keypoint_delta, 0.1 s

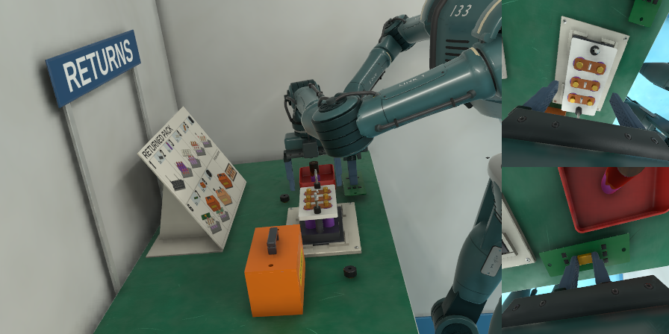R 197 559 1357, 0 100 0, 10 0 99, 25. L 78 467 1141, 1 100 1, 99 -1 -11, 96. Base. Camera 593, -5 34 94, 99 15 0

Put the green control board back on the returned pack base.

R496454494500500508499500492 L499470496499500502499500496
